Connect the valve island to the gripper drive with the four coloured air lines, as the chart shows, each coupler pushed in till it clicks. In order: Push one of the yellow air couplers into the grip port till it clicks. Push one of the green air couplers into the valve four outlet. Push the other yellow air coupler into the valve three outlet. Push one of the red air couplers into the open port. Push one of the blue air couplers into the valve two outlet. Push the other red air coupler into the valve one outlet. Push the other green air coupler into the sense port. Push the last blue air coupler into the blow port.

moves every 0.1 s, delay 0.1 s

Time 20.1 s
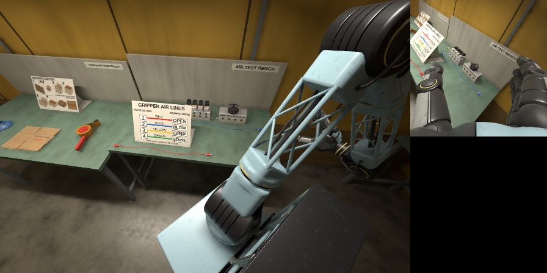C549 R609626380447507585578464551152t500408676i530590678m500590678r470590678e578526331

hold
B505500500
B517500500
B532500500
B545500500
B551500500
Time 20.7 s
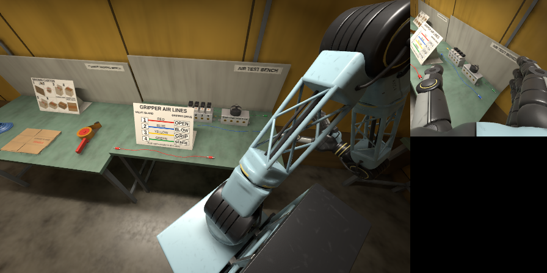C549 R608626380447507585578464552152t500408676i530590678m500590678r470590678e580526330

B550500499
B544500499
B532500500
B516500500
hold
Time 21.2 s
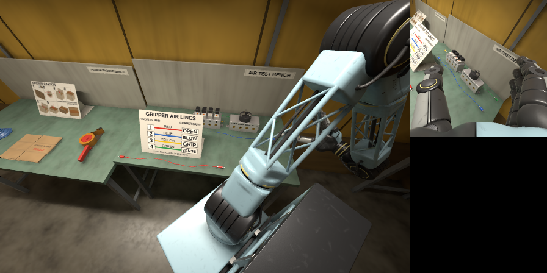C549 R609626380447507585578464551152t500408676i530590678m500590678r470590678e580526330

hold
hold
hold
hold
hold
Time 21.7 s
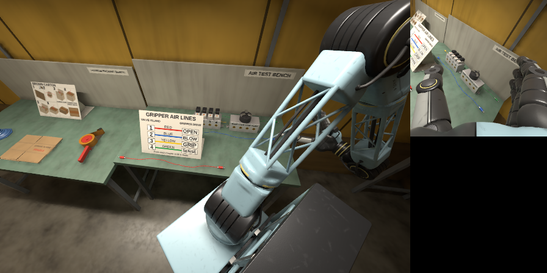C549 R609626380447507585578464551152t500408676i530590678m500590678r470590678e578526331

Ri500504498r500504498
Ri500515493r500515493
Ri500524487r500524487
Ri500527483r500527483
Ri500521485r500521485
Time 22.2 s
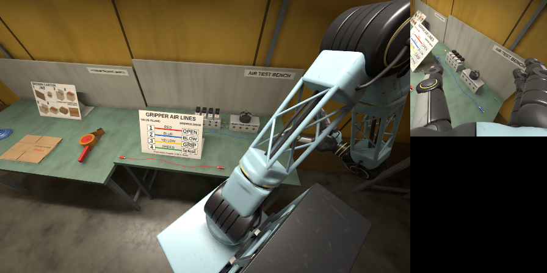C549 R609626380447507585578464551152t500408676i530609669m500590678r470609669e578526331

hold
hold
Ri500501499r500501499
Rt500501500m500499500
R496501503t500504500m500496500
R492503506t500508500m500493500e499497496
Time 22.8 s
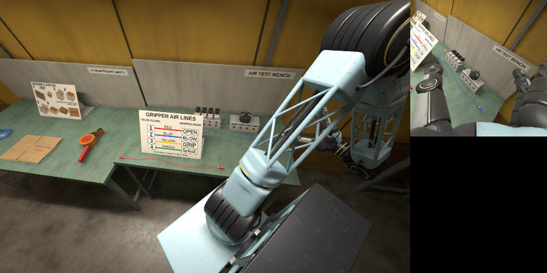C549 R608626381447507585578464551152t500409676i530624657m500588678r470624657e578526332

R483507513t500510500m500491500e498495492
R475510520t500510500m500490500e494496498
R465514528499500500500t500509499m500490499
R458517534497500501500t500507499m500490499
R455517535494501501500t500506500m500490500
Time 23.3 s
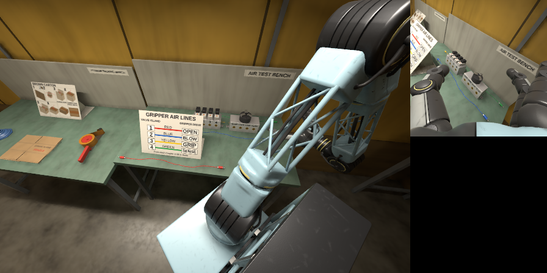C549 R595631391447507584578465552128t500422676i530625657m500574678r470625657e576525331

R456516533490501502500t500506500m500490500
R458514531485502502500t500507500m500489500
R461513530481504501500t500508500m500488500
R463511529479505500500t500508500m500488500
R464510527479507500500t500508500m500489500
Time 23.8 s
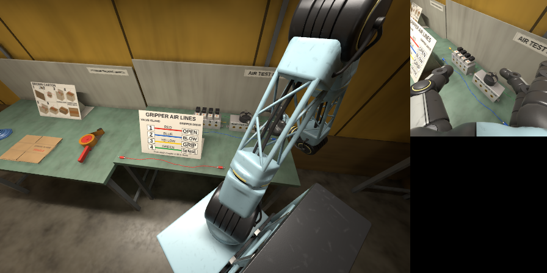C549 R572640408449526582581481556102t500432676i530625657m500557678r470625657e560520335

R464510527478509499500t500509499m500489496
R462511528476511498500t500509500m500489491
R461511528476513498500t500509500m500489487
R461511529477515499500t500510500m500490486
R462511528479516499500t500510499m500490491
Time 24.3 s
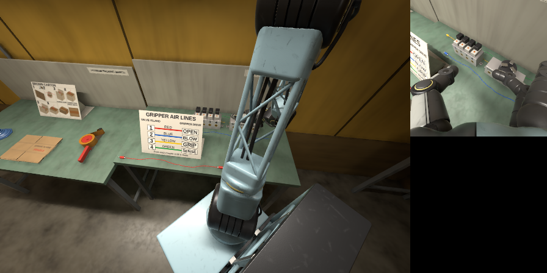C549 R550649425465562570591504541068t500445676i530625657m500536664r470625657e535510323

R462511527482517499500t500510495m500490496
R464511526485517500500t500510490m500491499
R466510525488516502500t500510485
R467511524490516504500t500510487
R466511524492516505500t500510491
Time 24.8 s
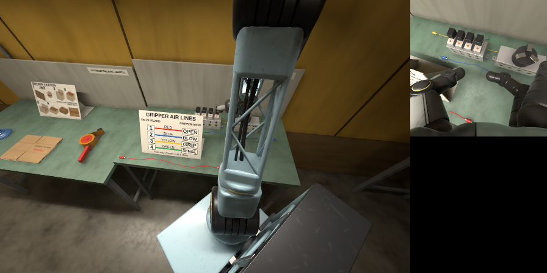C549 R531656438482579559598515509039t500463662i530625657m500525660r470625657e525511326

R466512524493516507500t500508496
R465513525494517509500t500507499
R463514526495518512500t500505501
R462514526495517514500t500499500i500499500m500497499r500499500
R465513525494516515500t500500499i500497503m500492497r500497503
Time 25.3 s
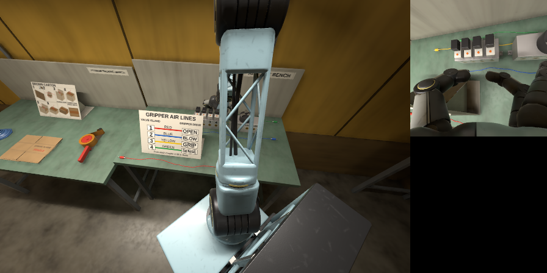C549 R513663450486583554593530479029t500472658i530624657m500524660r470624657e520515337

R468511523494515515500t500502500i500501499m500501500r500501499
R470511521494513515500t500504499i500499501m500497499r500499501
R471510520493512515500t500503501i500501499m500504502r500501499
R473510520492511514500i500503497r500503497
R472511519490511513500m500503501
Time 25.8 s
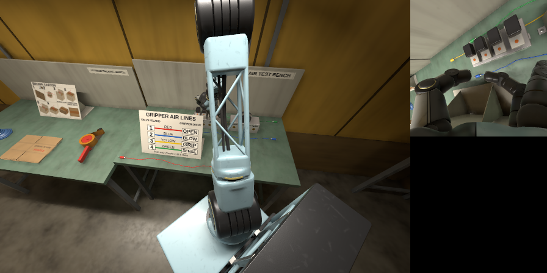C549 R495670462475585547571549449026t500474658i530622660m500523660r470622660e508524353

R471512519489511513500
R471512520488511512500
R471513521486510511500i500504496r500504496
R468513521484510511500
R466515523482511510500
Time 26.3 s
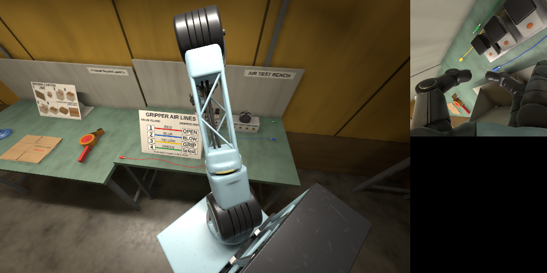C549 R478677473464588530547545424027t500474658i530622659m500524660r470622659e495537367

R464516524480512509500
R462517525479512507500
R463517525480511505500e474550531
R466517523483509503500e476551528
R467517521485508502500e483549526
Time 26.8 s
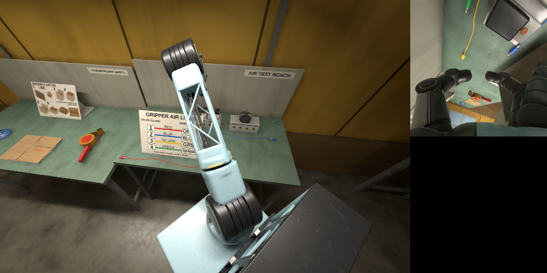C549 R460685484459591506526518405027t500474658i530622659m500524660r470622659e483557380

R467517521487508502500e489549525
R467519523489507501500
R465523524492505500500
R464526524495504500500
R466528523498502501500
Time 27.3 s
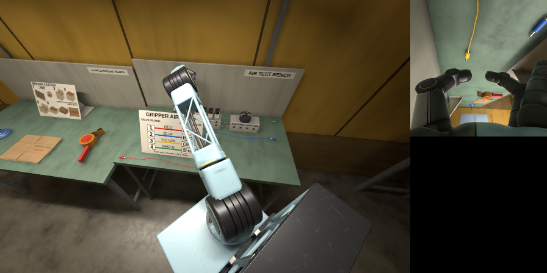C549 R442696496460591491514496401027t500474658i530622659m500524660r470622659e476586393

R470530522
R480529518
R489527512
R496520506
R500513502
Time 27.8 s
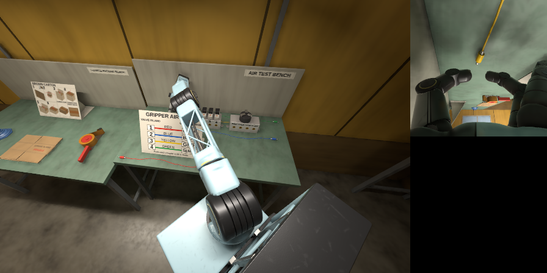C549 R430711504460591490513495401027t500474658i530622659m500524660r470622659e478614401

R501505500
hold
hold
hold
hold
hold
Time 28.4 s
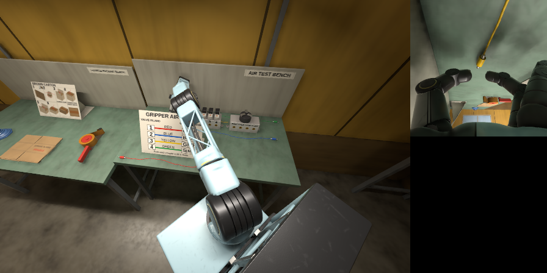C549 R430714504459591491513496401027t500474658i530622659m500524660r470622659e478615402

R501501497
R502501495500499500500
R502501494
R502502495500499500500
R502502495
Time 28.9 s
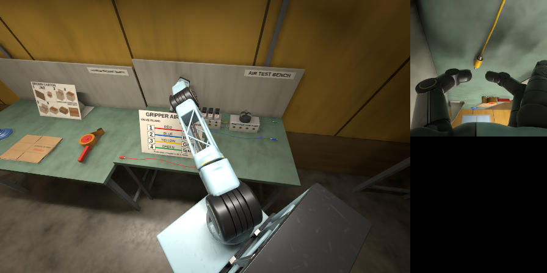C549 R431714502459590490514496401027t500474658i530622659m500524660r470622659e477612401

R502503496
R501504499
R500505500
R500505500
R500505500
